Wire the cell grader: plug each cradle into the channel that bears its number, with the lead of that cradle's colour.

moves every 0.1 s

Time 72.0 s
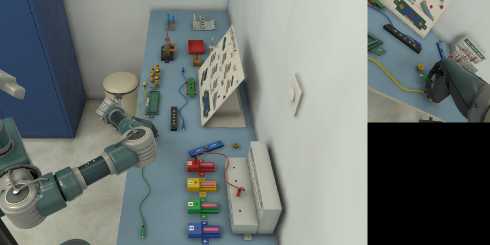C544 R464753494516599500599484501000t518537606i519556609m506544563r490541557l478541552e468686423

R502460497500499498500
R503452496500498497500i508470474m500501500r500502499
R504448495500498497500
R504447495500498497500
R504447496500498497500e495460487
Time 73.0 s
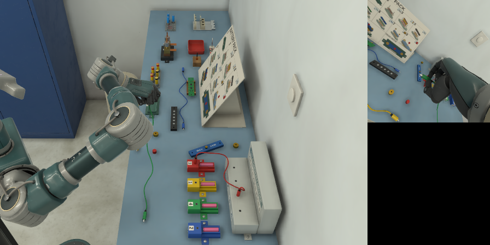C544 R471699488526597503596474509000t518537606i518556609m506545563r490543556l478541551e465650407

R513452484500498497500
R517456482500497498500
R522462481499496498500
R528471479499495500500
R534483477499494502500
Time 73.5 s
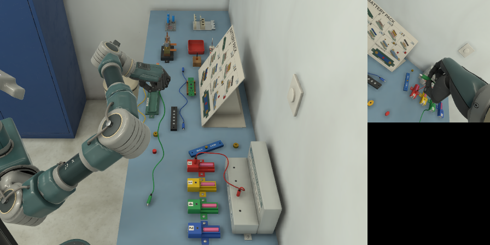C544 R483677478529596504595471515000t518537606i518556609m506545563r490543556l478541551e466643391

R539493473499493503500
R538498469498492504500
R532499464498491505500
R524499459498491505500
R517500454498492504500
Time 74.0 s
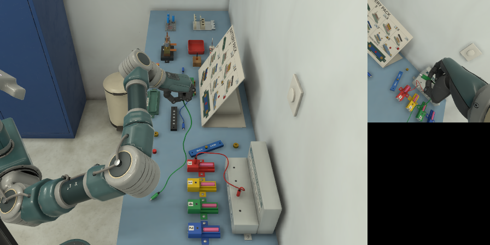C544 R502675459519598504593480531000t518537606i518556609m506545563r490543556l478541551e472650368

R510500451498492504500
R503499450498492505500
R496499450498492505500
R493500450498492505500
R495502449498492505500
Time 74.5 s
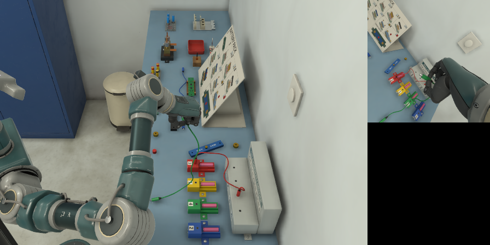C544 R504676434511599504589488544000t518537606i518556609m506545563r490543556l478541551e469660342

R500504449498493504500
R505506450498495503500
R509508451498495503500
R510509452498495503500
R511511455498496502500
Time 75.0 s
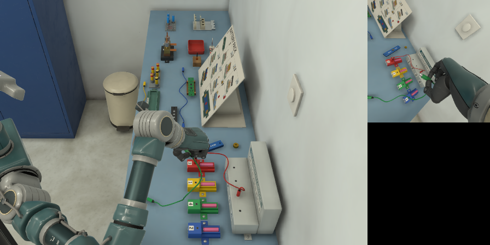C544 R507680404504600501583496555000t518537606i518556609m506545563r490543556l478541551e461673322

R513513462496496500500
R516515472493496498500
R519519484490496496500
R522523493488496494500
R524525502487496492500
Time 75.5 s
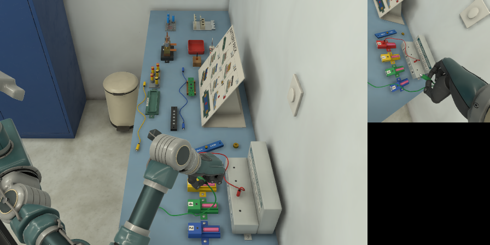C544 R516688390507599490579500561000t518537606i518556609m506545563r490543556l478541551e459679317

R524526507486496491500e508498509
R525528510485496490500e509493512
R525527510484496490500
R525527510485496490500
R526529510485496490500
